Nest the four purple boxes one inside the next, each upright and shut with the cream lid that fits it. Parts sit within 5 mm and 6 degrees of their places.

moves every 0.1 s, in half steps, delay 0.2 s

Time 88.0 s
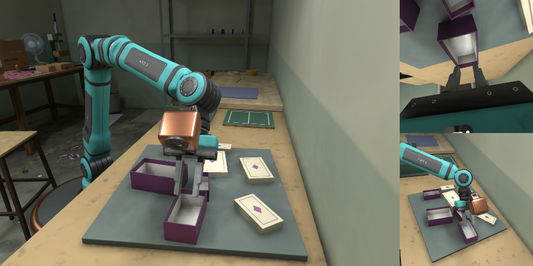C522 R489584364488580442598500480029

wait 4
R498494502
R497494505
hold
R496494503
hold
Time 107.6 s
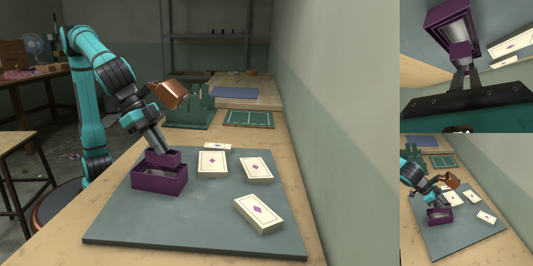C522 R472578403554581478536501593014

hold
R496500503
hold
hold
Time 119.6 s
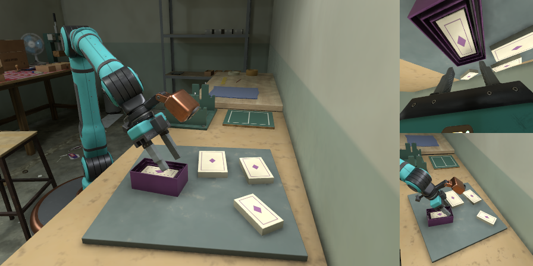C522 R483584396551582475545499589071

R612508438495544497500
R612510438495544497500
R610510439495544497500
R610510439495544497500
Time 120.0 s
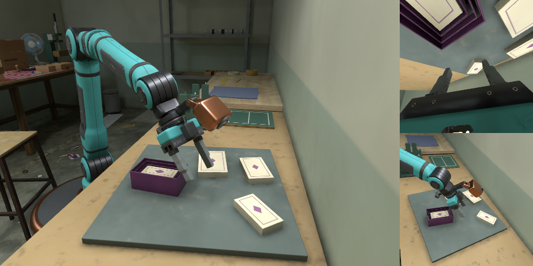C522 R502585385544581462566500575071

R608512439495544497500
R606514440495544497500
R592518449496538499500
R570522461498530498500
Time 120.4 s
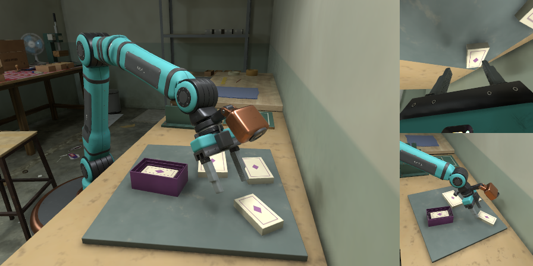C522 R520588374534580450583500556071

R542518477498518498500
hold
R505502497
hold
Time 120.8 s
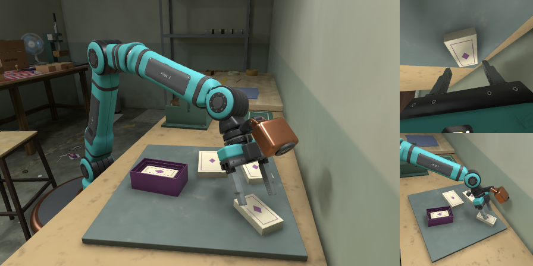C522 R530592369527579446590500544071

hold
hold
R498496502
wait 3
R498508502
R499520504
R499530504500502500500
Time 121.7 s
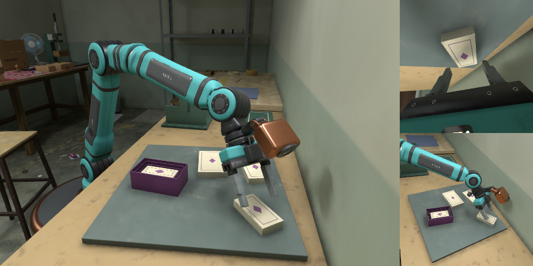C522 R530592369527579445590500544071

R499528504
R498518502
hold
hold
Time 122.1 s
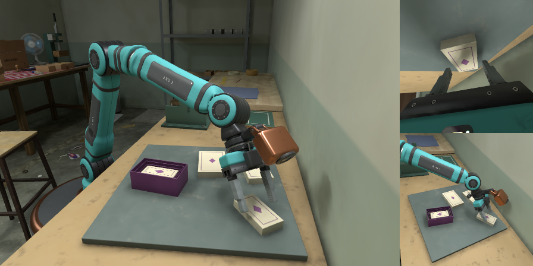C522 R530597369527579445590500543071

hold
R498498502500500500497
hold
R498496502500500500497
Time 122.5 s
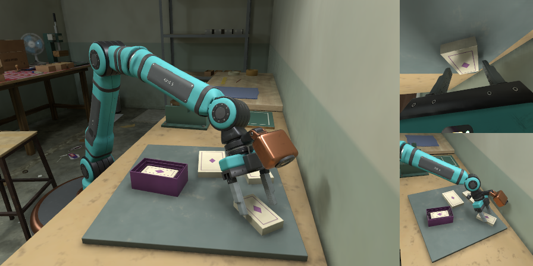C522 R530598369526579445590500543068

hold
R498496502500500500497
hold
R498496500500500500497
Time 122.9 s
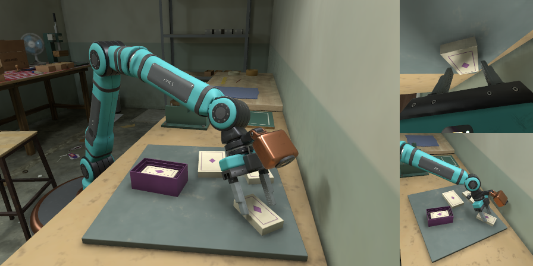C522 R530598369526579445590500543062

hold
R498496500500500500497
hold
R498498502500500500497
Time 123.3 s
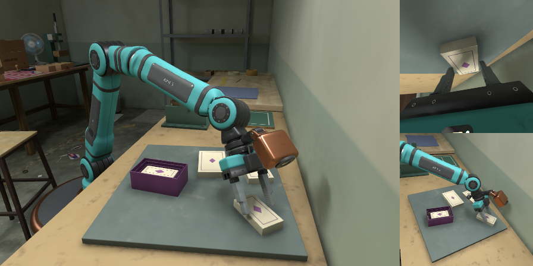C522 R530598369526579445590500543057

hold
R496486503
R495468505498498500500
R482442512498492500500
R462418524500484500500
R436414537500474500500
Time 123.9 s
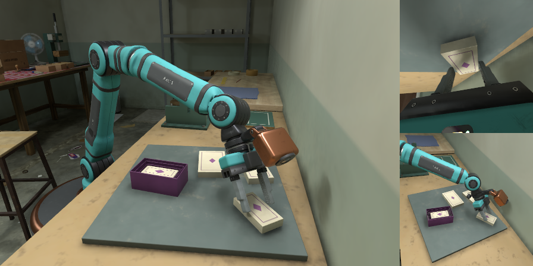C522 R530594369527579445590500544056

R411430553500466498500
R394454562500458498500
R385472566500454500500
R381484569500452500500
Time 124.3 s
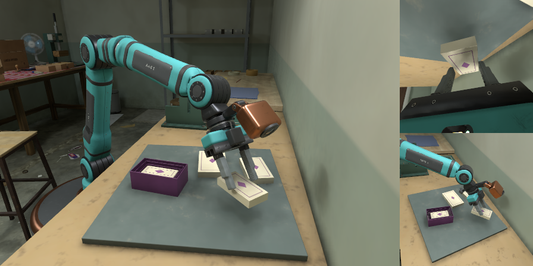C522 R517582377536579451580500560056

R381490569500452500500
R380490571500452500500
R378490572502452500500
R380490571502452500500
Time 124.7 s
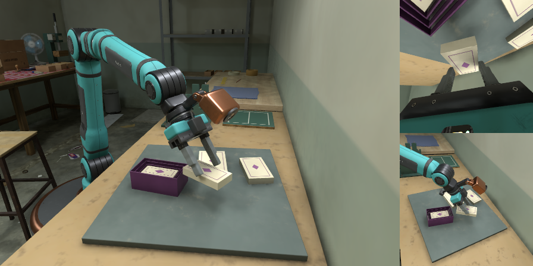C522 R497580388548579462561501579056

R380494571502454500500
R394500562500458500500
R416508550500468502500
R445512532500478502500
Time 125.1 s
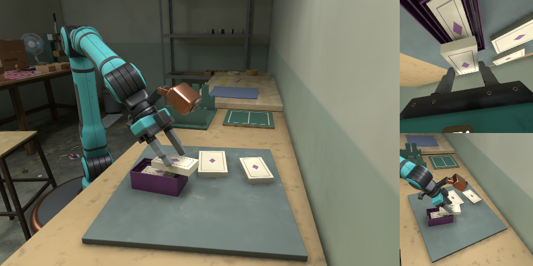C522 R477580399557579477538500593056

R473510518
hold
hold
hold
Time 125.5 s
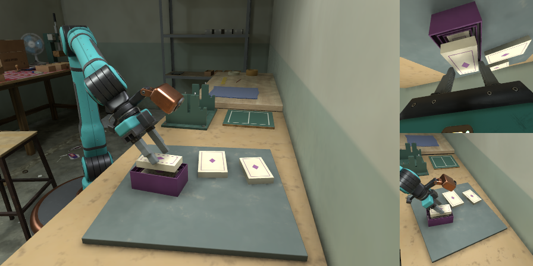C522 R471582403559579482529500596056

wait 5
R496508501
R496520501502500500500
R496524501
R498522500
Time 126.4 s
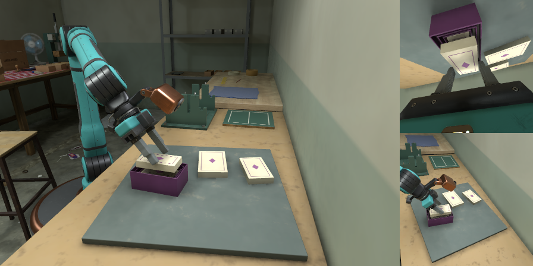C522 R471582403558579482529500596056

R498516502
R498514502
hold
R498504502
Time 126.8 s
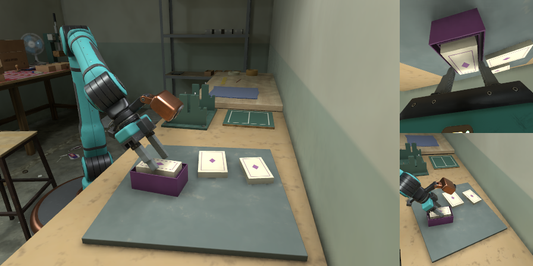C522 R470586403558579483529499596056

hold
hold
hold
hold
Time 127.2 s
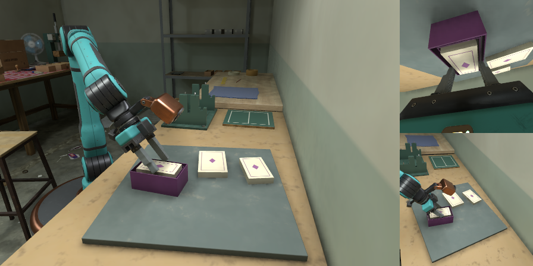C522 R470588403558579483529499596056

hold
R498498502500500500511
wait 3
R505492503500504500500
R517482505500508500500
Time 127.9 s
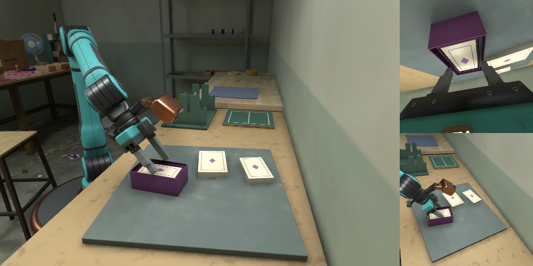C522 R470588403558579483529499596067

R537478509498518500500
R560480512498530500500
R579488517500540500519
R589494519500546498500
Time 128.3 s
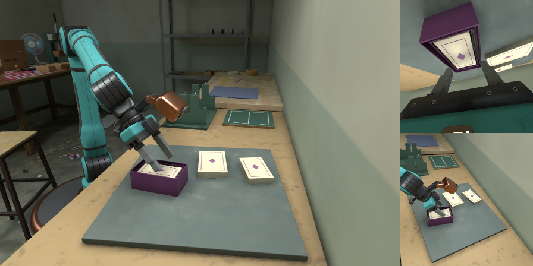C522 R476585404556580478537500593067

R592500520500546498500
R592500522498546498500
R592502522500548500500
R592500522500548500500
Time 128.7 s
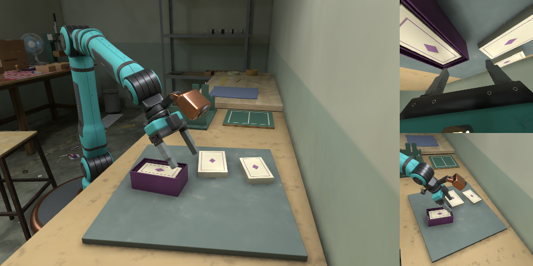C522 R491586407548580464560499580086

R592502522500548500500
R590504522500548498500
R590502522498548498500
R590502522500548500500
